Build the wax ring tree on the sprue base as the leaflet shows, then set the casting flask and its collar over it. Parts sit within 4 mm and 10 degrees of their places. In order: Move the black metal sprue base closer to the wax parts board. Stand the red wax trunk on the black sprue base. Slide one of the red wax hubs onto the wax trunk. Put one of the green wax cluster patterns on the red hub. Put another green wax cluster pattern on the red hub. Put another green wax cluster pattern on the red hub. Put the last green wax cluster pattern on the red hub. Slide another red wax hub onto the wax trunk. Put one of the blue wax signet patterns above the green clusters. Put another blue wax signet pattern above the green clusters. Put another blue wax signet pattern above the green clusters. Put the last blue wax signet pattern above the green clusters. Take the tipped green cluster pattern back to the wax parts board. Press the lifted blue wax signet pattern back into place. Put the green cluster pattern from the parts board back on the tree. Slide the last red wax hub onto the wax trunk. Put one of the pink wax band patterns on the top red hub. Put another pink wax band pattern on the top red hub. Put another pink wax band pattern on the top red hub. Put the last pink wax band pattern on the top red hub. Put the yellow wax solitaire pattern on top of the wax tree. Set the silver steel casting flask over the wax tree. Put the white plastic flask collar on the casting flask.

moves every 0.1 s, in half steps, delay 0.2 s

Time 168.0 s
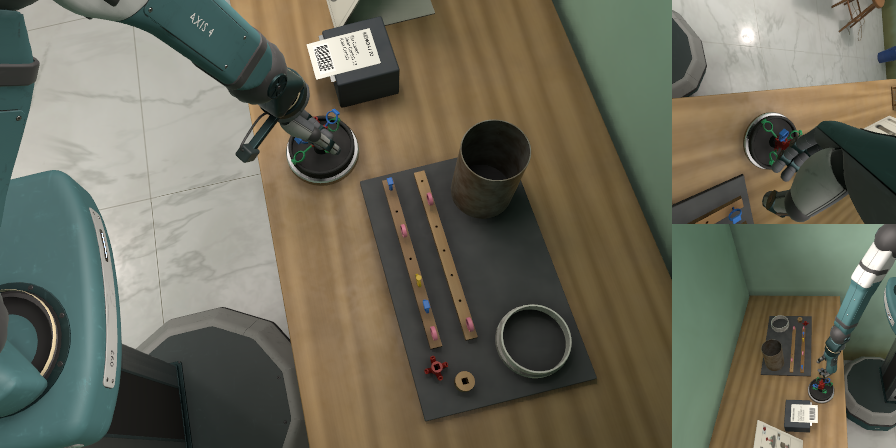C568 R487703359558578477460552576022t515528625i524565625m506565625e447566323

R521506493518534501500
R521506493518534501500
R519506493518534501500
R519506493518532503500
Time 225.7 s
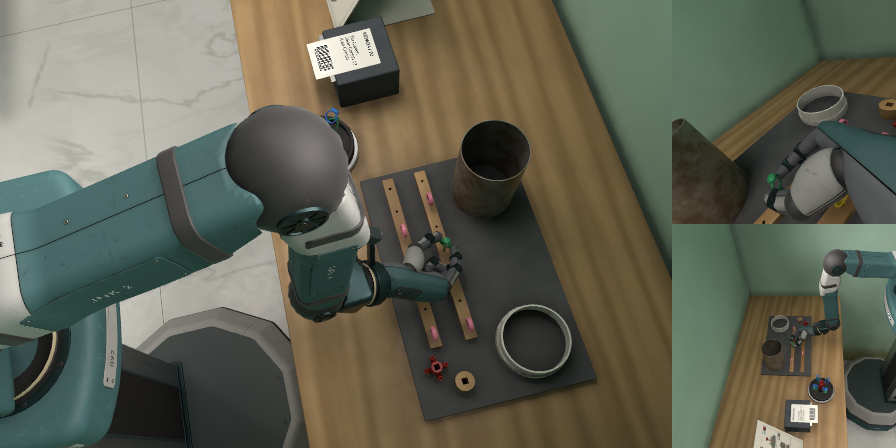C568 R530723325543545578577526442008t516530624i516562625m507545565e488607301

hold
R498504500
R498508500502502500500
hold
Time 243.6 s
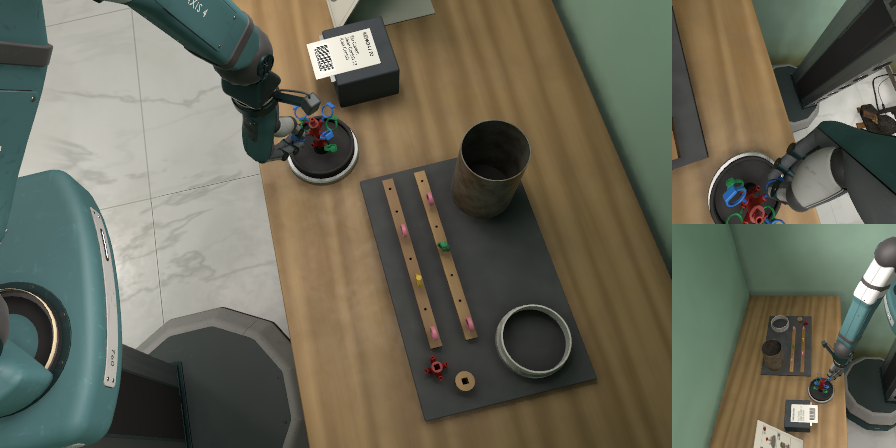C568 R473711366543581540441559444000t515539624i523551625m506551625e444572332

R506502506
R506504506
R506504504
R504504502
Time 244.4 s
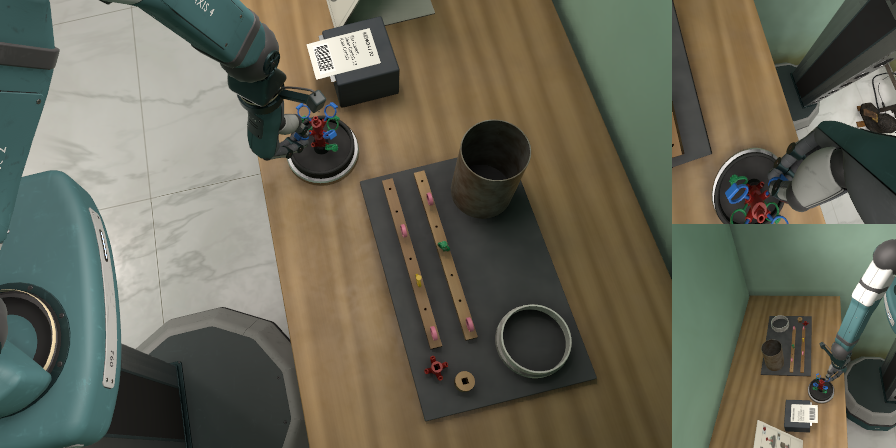C568 R475713368544581540441559445000t515541623i524552625m506551625e445574333

R500502500
Rm500497498
hold
hold
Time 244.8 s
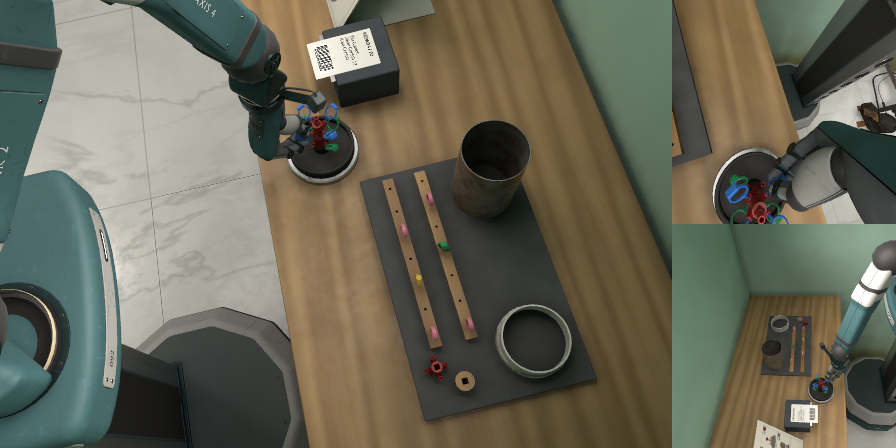C568 R475713368544581540441559445000t515541623i524552625m506551625e445574333

R500504500
R500506500
R502508500
R502508500
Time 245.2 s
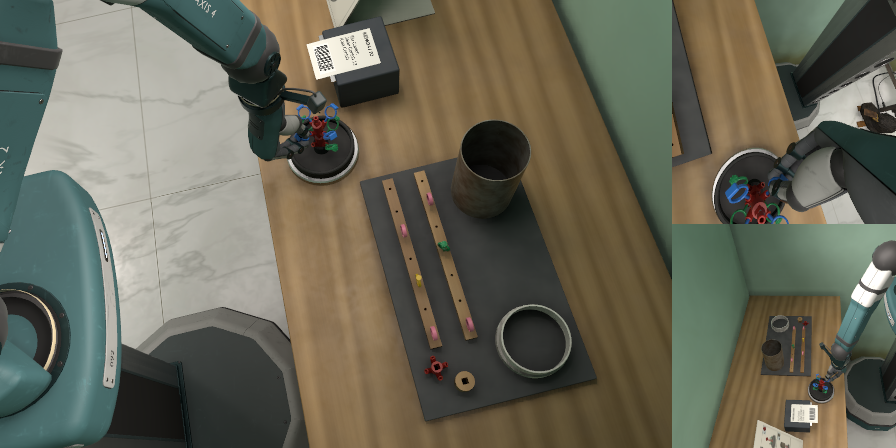C568 R474713368544581540441559445000t515541623i524552625m507551625e446575333

R500508500
R500508502
R500506502
R500504500
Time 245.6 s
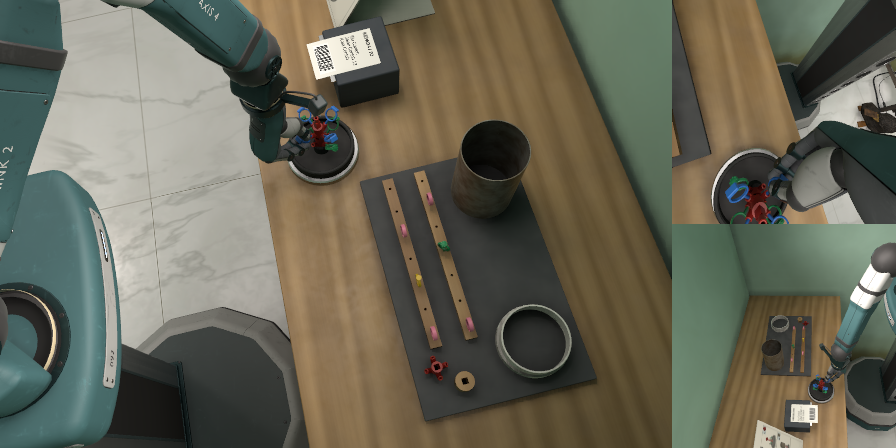C568 R475715368544581540441559445000t515541623i524552625m507551625e446576334

R500504500
R502504500
hold
hold
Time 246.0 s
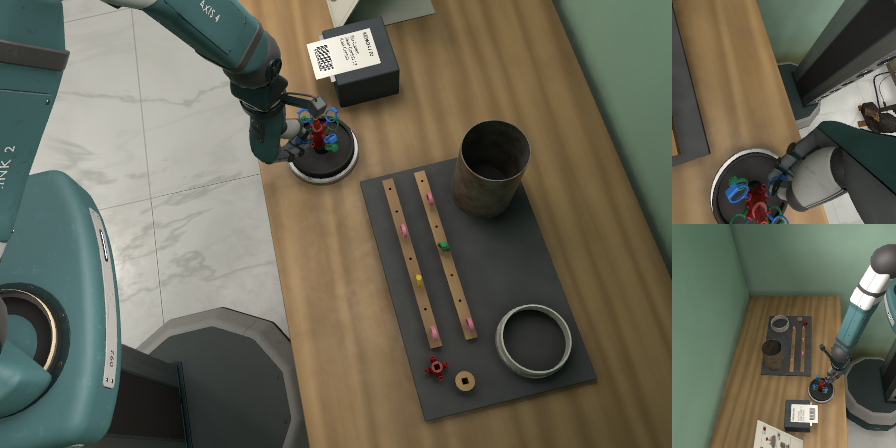C568 R474716368544581540441559445000t515541623i524552625m507551625e446577334

R500502500t500498500i500502500m500499500
Rt501498499m500499500
Rt502498499i500502500m500499500
Rt502498499m500500499
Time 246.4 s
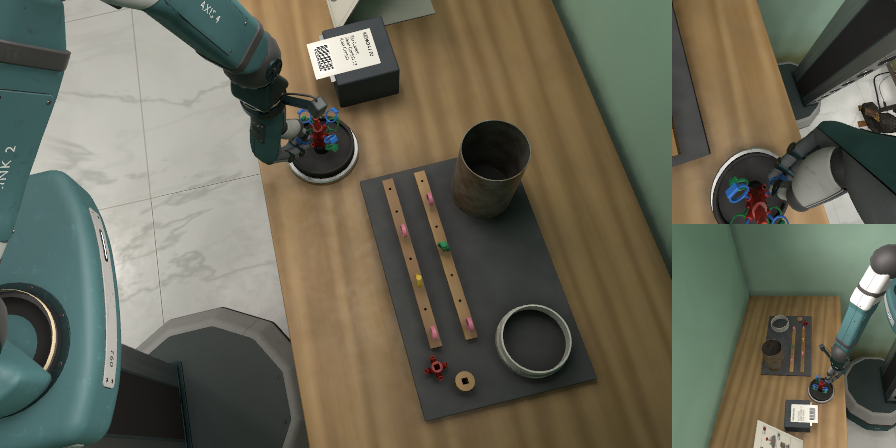C568 R474716368544581540441559445000t515541623i524553625m507551625e446577334

Rt501496500
Rt500493501i500499500m500501500
Rt500493501
Rt498493501
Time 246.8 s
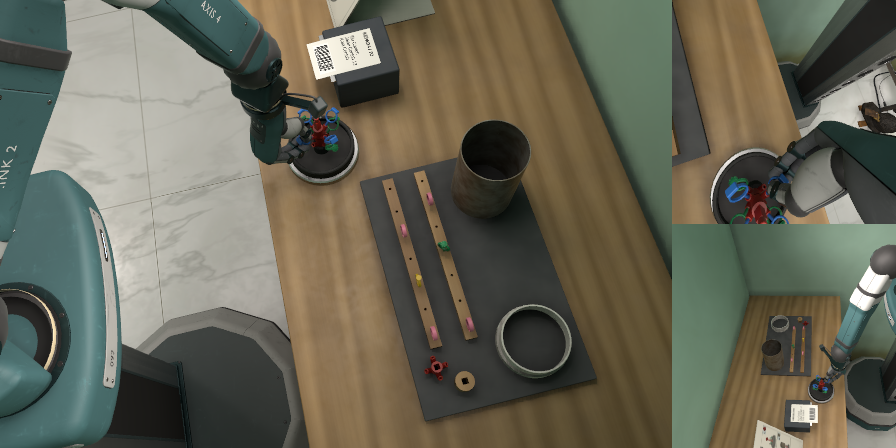C568 R475716368544581540441559445001t517536622i524554625m507551624e446577334

Rt498496501
Ri499501500m500501500
Rm500502500
Rt499499500
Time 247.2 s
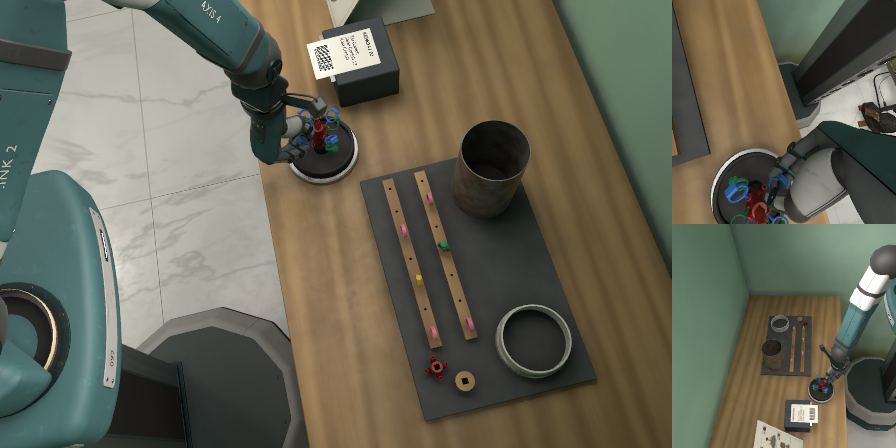C568 R475716368544581540441559445007t515530623i524553625m507552625e446577334

Rt499498501i499501501m500502501
Rt500499501i501511501m500512501
R498498498i501511500
R496494496t501500500
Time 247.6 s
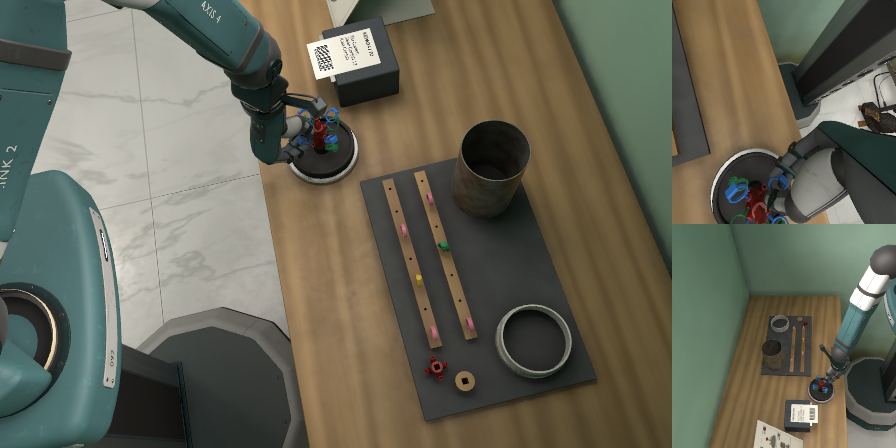C568 R475716368544581540441559445011t514529624i522555626m507554625e446577334

R493490491
R489484489
R485478487500498500500
R483476485
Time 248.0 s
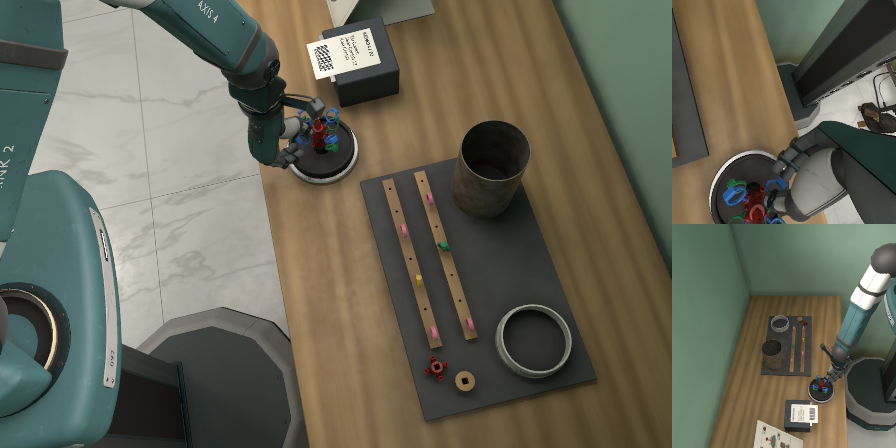C568 R473715367544581540441559445021t515529624i524565625m507565626e445574333

R485470485
R487468487
R489468491500498500500
R492472493
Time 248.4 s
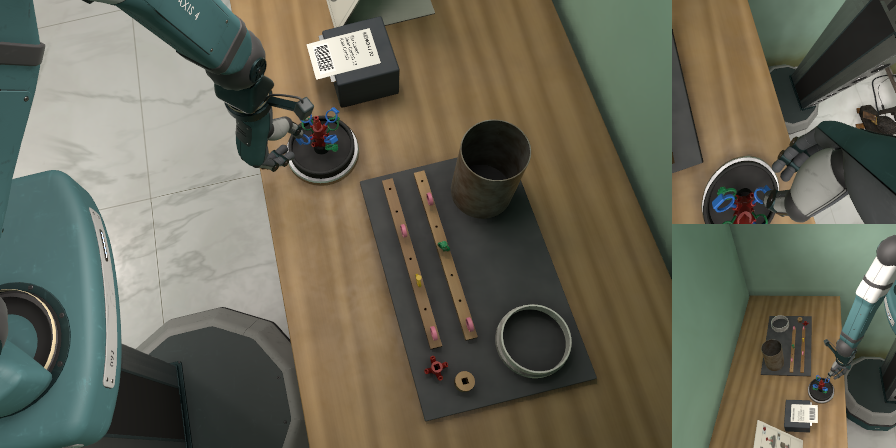C568 R470709364543581540442559445022t515529624i524566625m507565626e442568329

R496484496
hold
hold
hold
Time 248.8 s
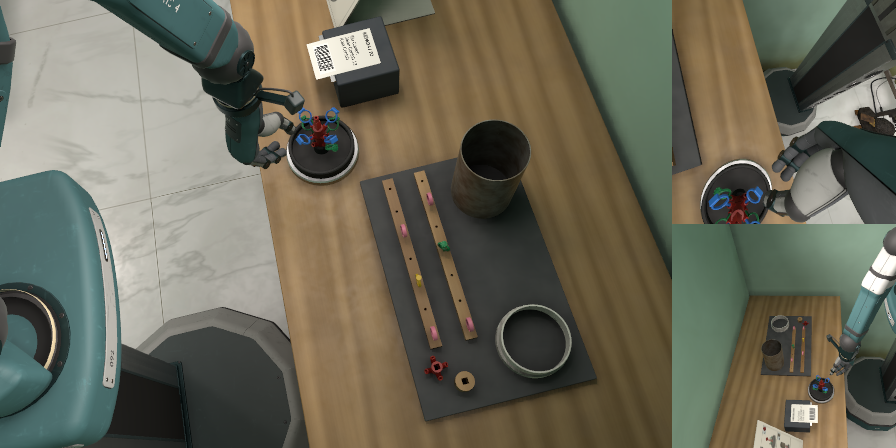C568 R469704362543581541442559444022t515529624i524566625m507565626e440565327

Rt500495501i500506502m499497497
Rt500483502i498519503m498485485
Rt500470501i497532501m499479468
Rt500468499i494532497m500482456
Rt500473496i494522495m501492468
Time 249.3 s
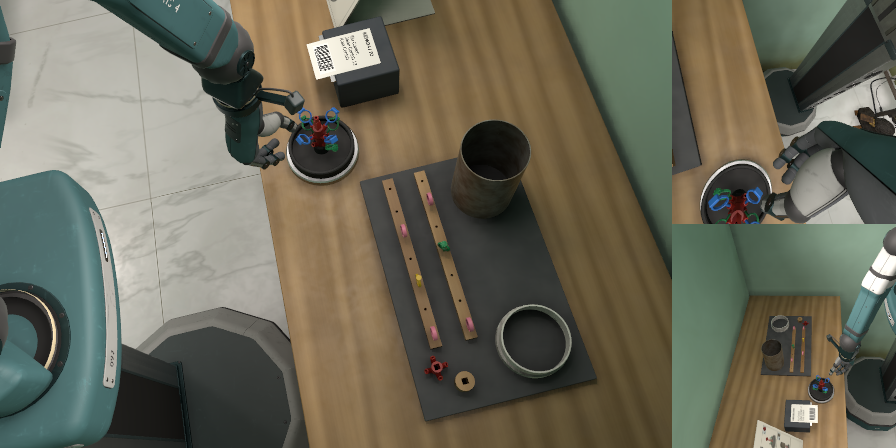C568 R469704362543581541442559444038t515514626i522583629m505551611e440565327

Rt500485497i494510497m501500481
Ri497505498m501501493
Rm500501496
Rm500500498
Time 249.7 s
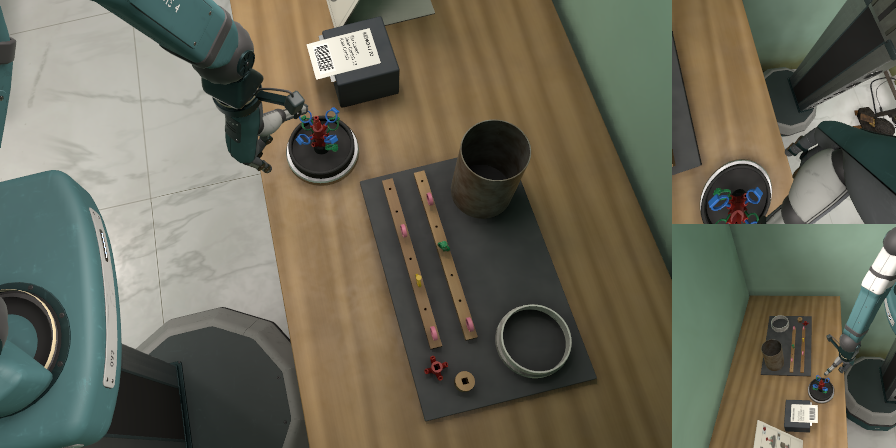C568 R469704362543581541442559444070t515488623i515604624m506544576e440565327

R502500498500502500500t500505501i500491501
R508500497500508500500t500516501i500483501
R513502493500514500500i500484501
R519504487502524498500t500513500i500487500
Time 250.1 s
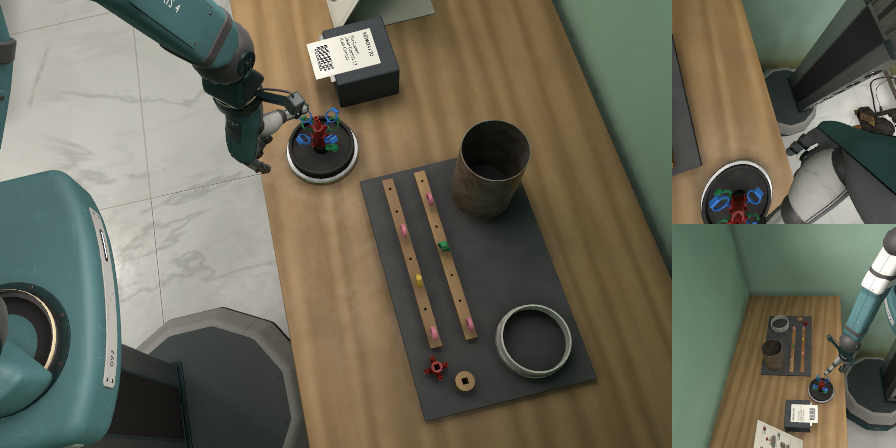C568 R470704362545581539440559446056t515497625i515593625m506544574e441565327

R523504486504532498500t500512500i500486500
R523506486502536498500t500514500i500487500
R523506488502538498500t500513500i500488500
R521506489504538498500t500511500i500494500
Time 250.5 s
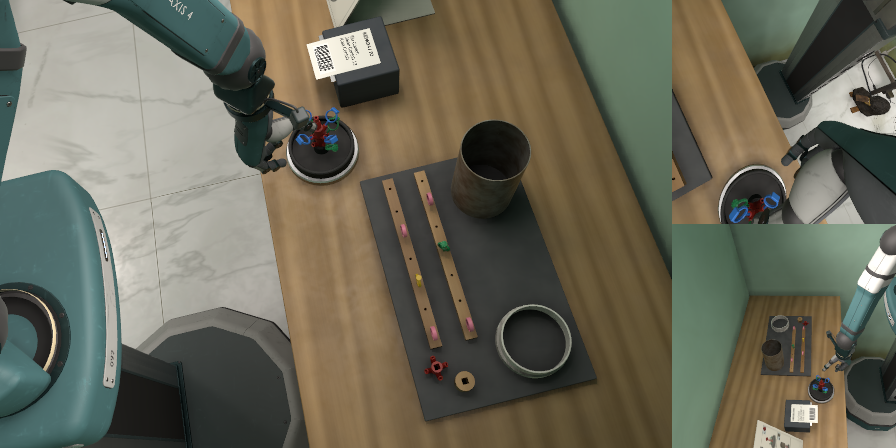C568 R474705359553579530431561461035t515511624i515579625m506544574e443566326

R521504489504538498500t500509500i500496500
R523504488504538498500t500499500i499500500
R523504488504538498500t500501499i500494499m500500499
R521504489504538498500t500503500i500497500m500500499
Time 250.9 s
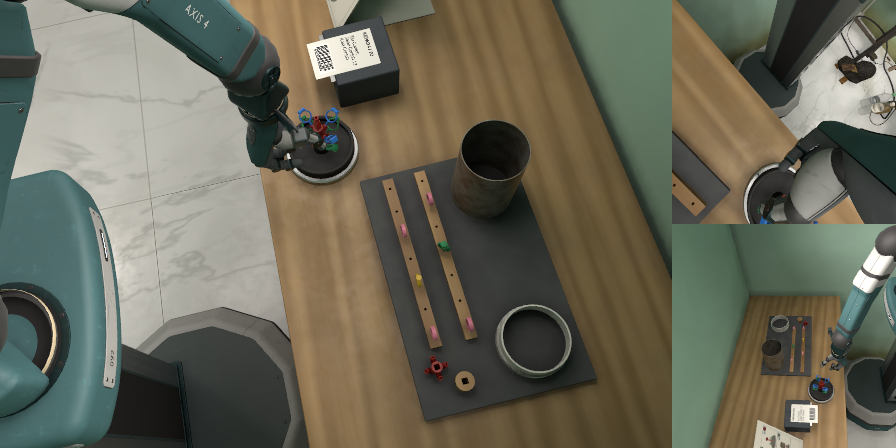C568 R479706356560578516424562484021t515522624i515572625m506544574e446568325

R521504489504536498500t500504500
R521504489504536498500t501507499i501496499m500500497
R521502489504538498500t500501500i500499500m500500501
R523502490504538498500t500504499i500496499m500500499
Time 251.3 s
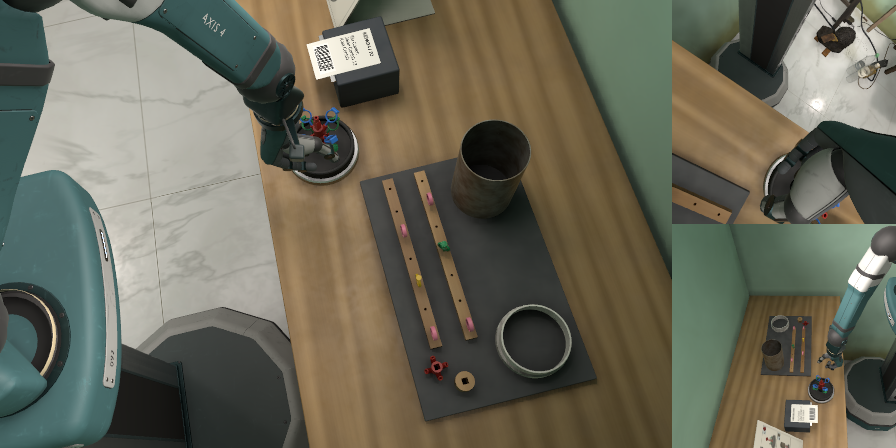C568 R484707353564577501423563507017t515524624i516569625m506544573e449569324

R523502490504538498500t500499500i500501500m500500502
R521502489506536498500t500504499i500497499m500500499
R521502489506536498500t500498501i500503501m500500502
R521502489504538500500t500502500i500499500m500500501
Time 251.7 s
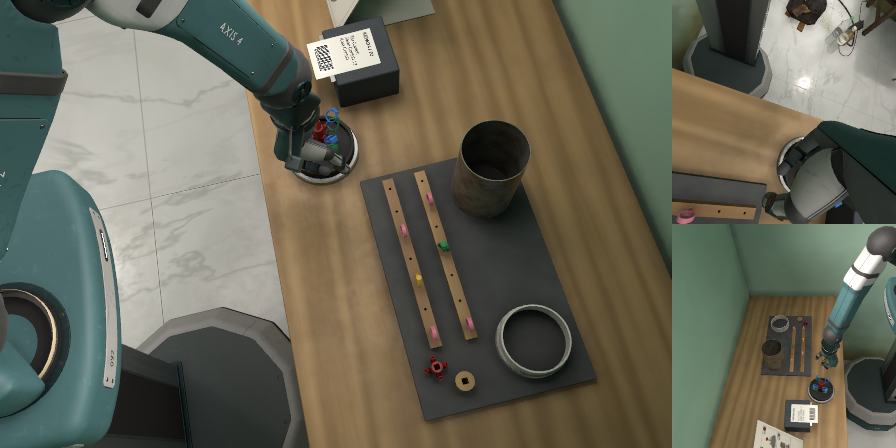C568 R489708350562577485430563534013t515527623i516567624m506543573e452570323

R523502492504538500500t500505499i500495499m500500497
R521502489506536500500t500498500i499501500m500500501
R521502489506536498500i499503501m500500501
R521500489506538500500
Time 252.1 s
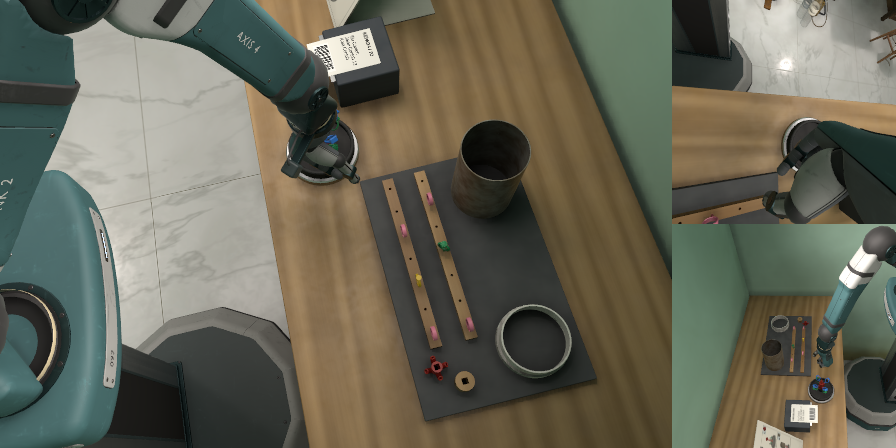C568 R493708348556578472441561552010t515529623i516565624m506543572e455571322

R523500490506538500500
R523502490506536500500
R521502491506536500500
R521500489508538501500
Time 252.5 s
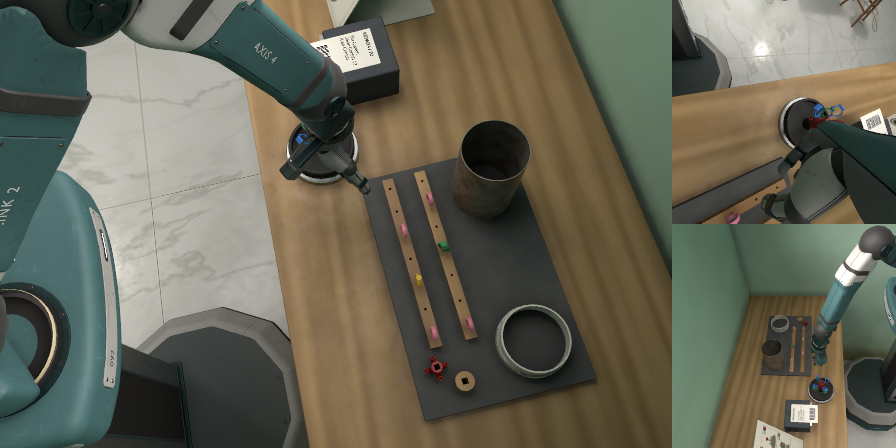C568 R498709345546580461458558569017t515524624i515569625m506543574e458572320

R521500489508538501500
R521502489506536500500
R521502489506536500500
R521500489508536501500
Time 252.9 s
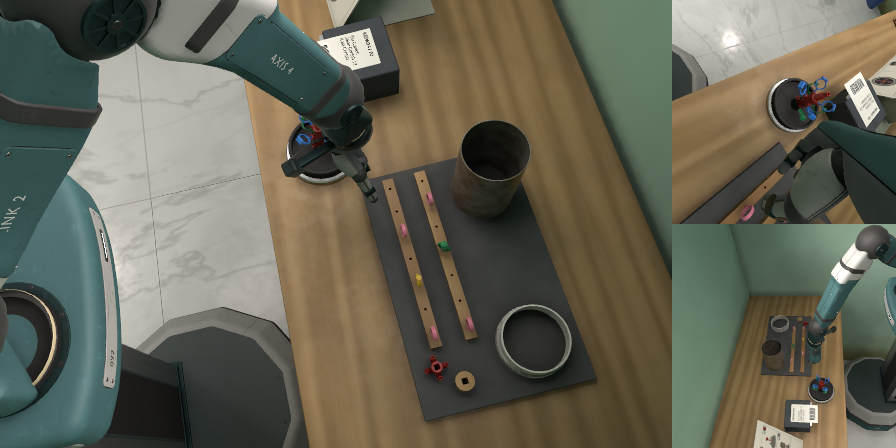C568 R502709343534582454479555581017t515524624i515569625m506543574e460572318

R521500489508536501500
R521502489508536501500
R521502489508538501500
R521500489508538501500
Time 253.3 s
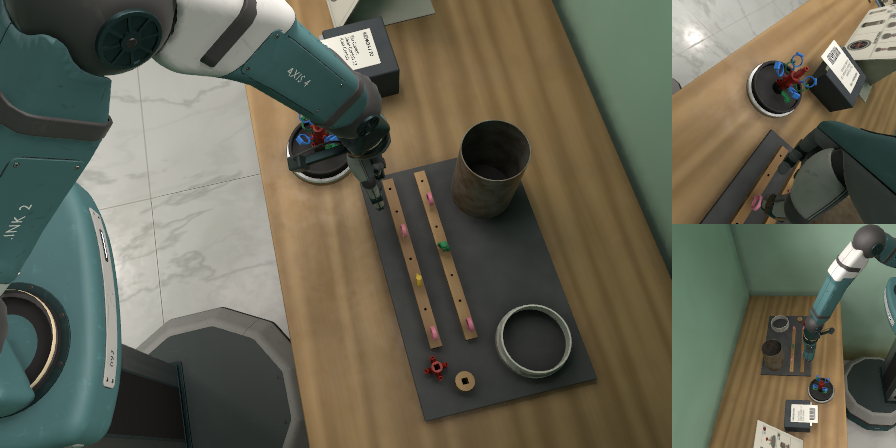C568 R506709341520585451502550587017t515524624i515569625m506543574e463573315

R519500489508536501500
R519502487508536501500
R519502487508536501500
R519502487508536501500
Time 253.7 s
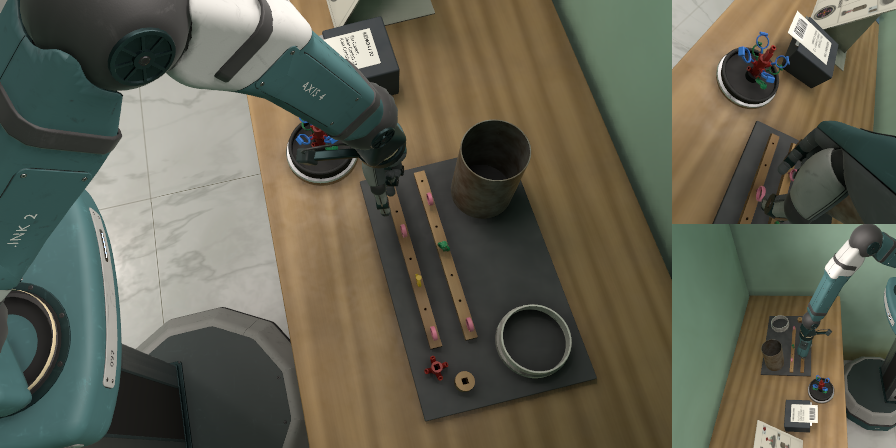C568 R509710339505588453526545585017t515524624i515569625m506543574e465574313

R519502487508536503500
R517502489508536503500
R519502489510536501500
R519502487510536501500
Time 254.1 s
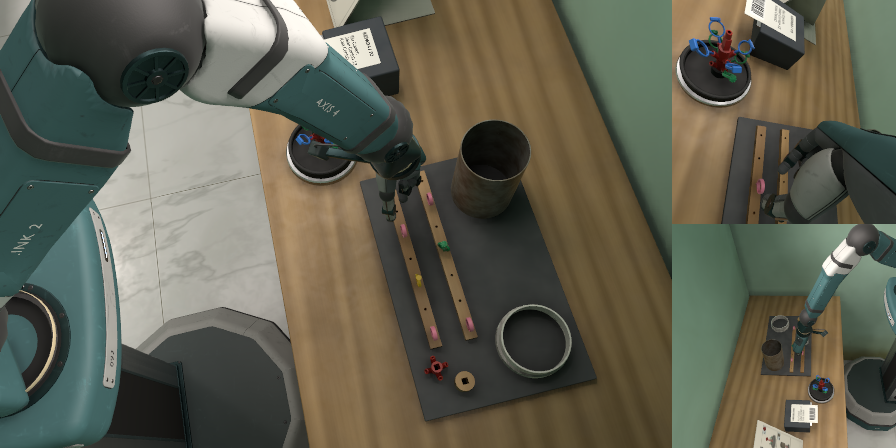C568 R513710337491590458548540578017t515524624i515569625m506543574e468575311

R517502487510536501500
R517502487510536501500
R517504487510536503500
R517504487510536503500
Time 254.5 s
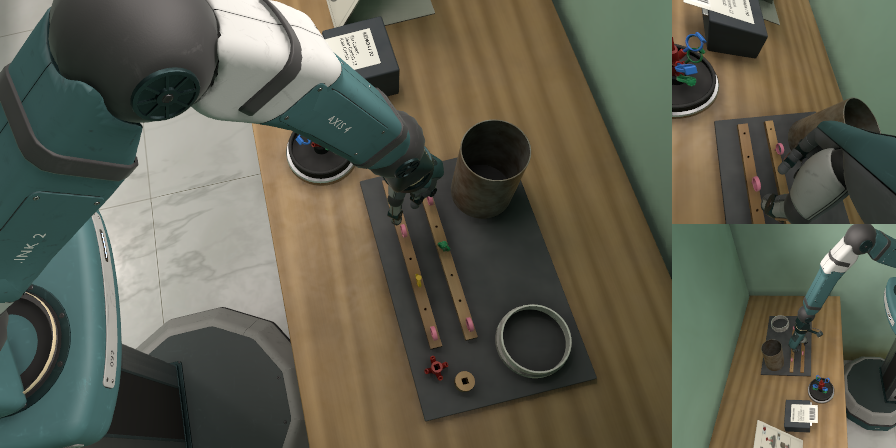C568 R517711334479593470570535562017t515524624i515569625m506543574e470576308

R515504487510536501500
R515504487510536501500
R513504487510536503500
R515504487510536501500
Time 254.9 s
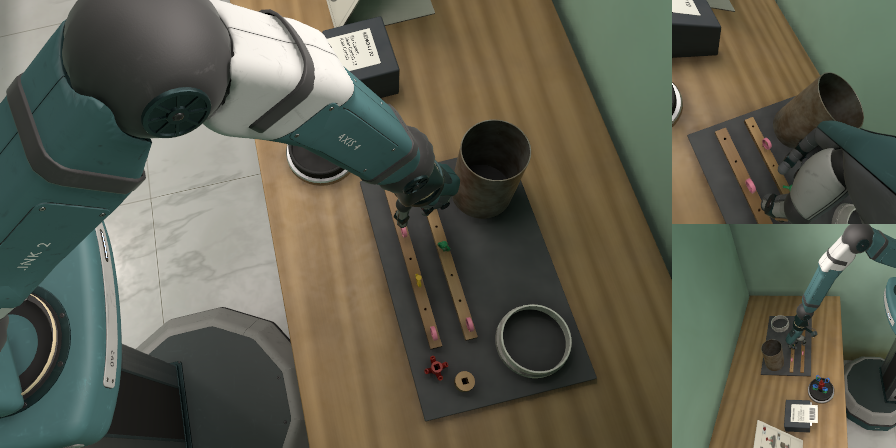C568 R520712332471595484584533543017t515524624i515569625m506543574e472577306

R515504487510536501500
R513504487510536501500
R513504487512536501500
R513506487512536501500
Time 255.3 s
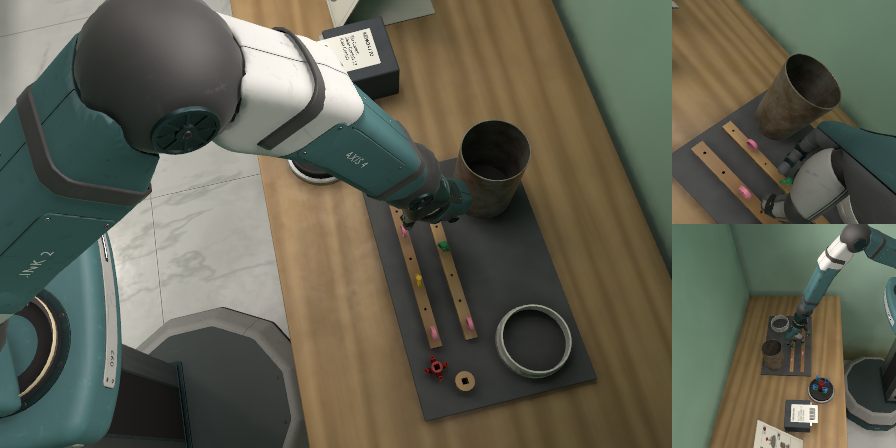C568 R522713331468595498592531524017t515524624i515569625m506543574e473577303

R513506487512536503500
R513506487512536503500
R513506487512536501500
R513506489512536501500
